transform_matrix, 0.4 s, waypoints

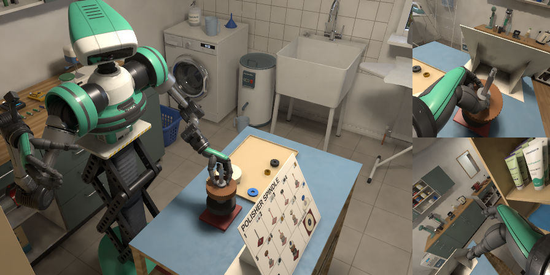R 341 -461 518, 81 49 -32, 51 -86 -3, 96, tips 15 -12 123, 21 106 124, 4 106 125, -13 107 122, -28 104 102. L 519 5 176, 45 -58 -68, -79 -62 0, 21, tips 15 -20 125, 15 -67 125, 6 -45 63, -10 -43 56, -22 -42 51. Base. Camera 1018 -836 1076, -45 68 -58, 84 55 -2
right matrix: 0.287 0.511 0.810 0.341 0.134 -0.859 0.494 -0.461 0.948 -0.033 -0.315 0.518; gripper: 0.096; thumb: 0.015 -0.012 0.123; index: 0.021 0.106 0.124; middle: 0.004 0.106 0.125; ring: -0.013 0.107 0.122; little: -0.028 0.104 0.102
left matrix: 0.424 -0.786 0.449 0.519 -0.536 -0.618 -0.575 0.005 0.730 0.003 -0.684 0.176; gripper: 0.021; thumb: 0.015 -0.020 0.125; index: 0.015 -0.067 0.125; middle: 0.006 -0.045 0.063; ring: -0.010 -0.043 0.056; little: -0.022 -0.042 0.051
base: 0.000 0.000 0.000

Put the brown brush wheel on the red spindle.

right matrix: 0.287 0.510 0.811 0.342 0.136 -0.859 0.493 -0.460 0.948 -0.031 -0.316 0.519
left matrix: 0.421 -0.790 0.447 0.520 -0.537 -0.614 -0.579 0.006 0.731 0.004 -0.682 0.175; gripper: 0.033; thumb: 0.016 -0.012 0.125; index: 0.016 -0.078 0.125; middle: 0.006 -0.044 0.067; ring: -0.010 -0.042 0.059; little: -0.021 -0.041 0.053
base: 0.000 0.000 -0.001
